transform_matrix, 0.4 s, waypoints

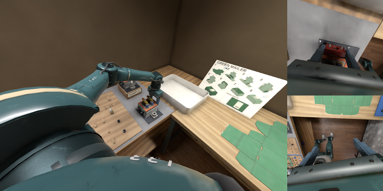R 367 -310 493, 0 0 -100, 0 -100 0, 110. L 555 309 57, 0 0 -100, -25 -97 0, 62. Base. Head 38 42. Camera 95 52 583, 58 46 -67, 62 -79 0
right matrix: 1.000 -0.002 0.000 0.367 -0.002 -1.000 0.000 -0.310 0.000 0.000 -1.000 0.493; gripper: 0.110
left matrix: 0.967 -0.255 -0.004 0.555 -0.255 -0.967 -0.002 0.309 -0.003 0.003 -1.000 0.057; gripper: 0.062
base: 0.000 0.000 0.000
head: 0.664 0.734

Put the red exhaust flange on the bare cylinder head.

left matrix: 0.966 -0.258 -0.006 0.552 -0.258 -0.966 0.005 0.309 -0.007 -0.003 -1.000 0.057; gripper: 0.054
head: 0.662 0.733
